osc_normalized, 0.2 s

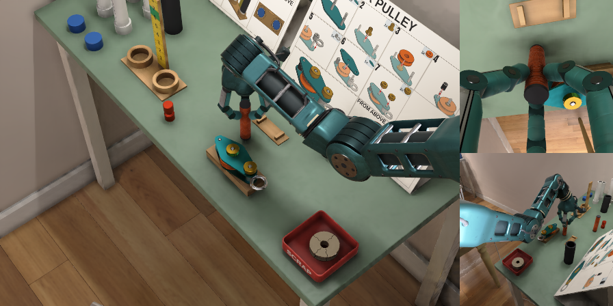R 637 -1 92, 0 0 -100, -70 71 0, 18, tips 0 -17 152, 15 9 152, -15 9 152. Base. Camera -105 724 1316, 45 -41 -80, -70 -71 -3

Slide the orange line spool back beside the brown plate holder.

[0.001, 0.000, -0.017, 0.000, 0.000, 0.000, 0.95, 0.000, 0.000, 0.000, 0.000, 0.000, 0.000, 0.000, 0.000, 0.000, 0.000, 0.000, 0.000]
